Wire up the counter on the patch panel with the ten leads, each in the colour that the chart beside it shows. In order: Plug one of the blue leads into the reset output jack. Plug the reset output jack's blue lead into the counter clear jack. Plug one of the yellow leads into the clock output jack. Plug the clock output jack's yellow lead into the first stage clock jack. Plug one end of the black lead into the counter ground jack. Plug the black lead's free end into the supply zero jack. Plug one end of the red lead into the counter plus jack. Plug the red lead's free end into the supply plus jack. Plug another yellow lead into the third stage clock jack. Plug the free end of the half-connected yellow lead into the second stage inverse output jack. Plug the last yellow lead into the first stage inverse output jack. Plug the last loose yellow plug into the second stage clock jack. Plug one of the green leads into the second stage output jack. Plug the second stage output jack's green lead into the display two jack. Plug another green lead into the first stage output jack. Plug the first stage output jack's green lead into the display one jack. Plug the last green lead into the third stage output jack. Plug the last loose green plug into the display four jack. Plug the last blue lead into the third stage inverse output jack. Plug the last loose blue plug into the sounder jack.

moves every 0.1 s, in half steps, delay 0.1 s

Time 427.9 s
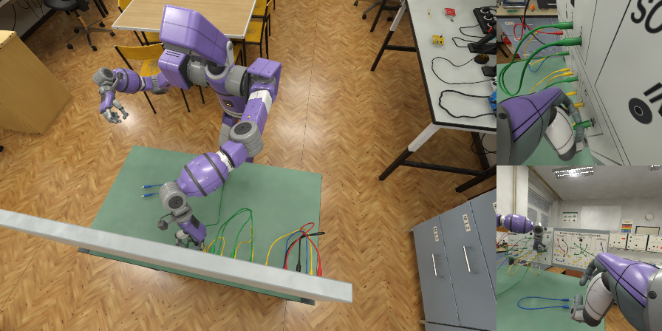C560 R355698425548575455482458411009t518530606i518565608m506543574r490540566e369722510 L439706290453578459412457519001t519466607i519444609m507455562r490456555e493656366

L500504518t499503500i499498500
Lt500505500i499493500m500501502r500501502
Lt500502500i499494499m500501507r500501505
L500500500t499496500i501505499m499501512r500503510
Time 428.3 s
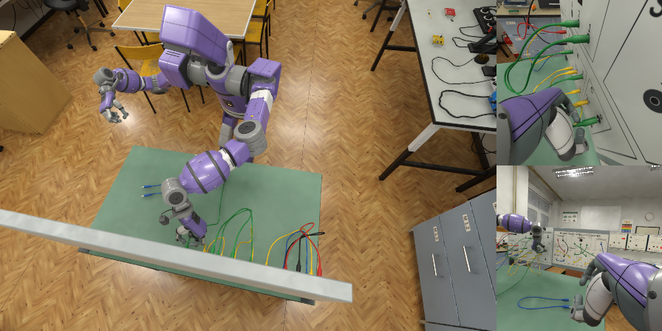C560 R355697425548575455482458411009t518530606i518565608m506543574r490540566e369722510 L440706293453578459412457519007t518470607i518440609m507456563r490457556e496655366

Li501506499
Lt500495499
Lt500496499i501506499
hold
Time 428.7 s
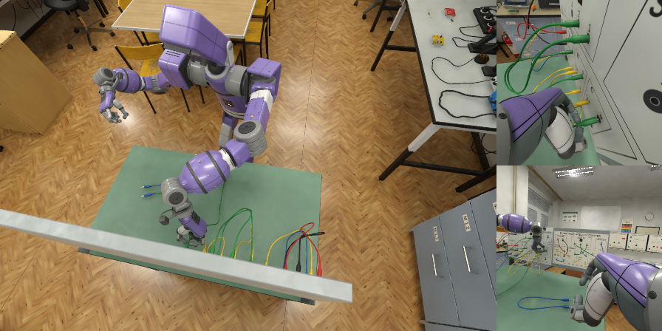C560 R355697425548575455482458411009t518530606i518565608m506543574r490540566e369722510 L440706293453579459412457519000t518465607i519444608m506457574r490459565e496655366

Li500502500
Lt500498498i500504497
Lt501491495i502510494m500500497r500500498
Lt502485491i503516490r500500497
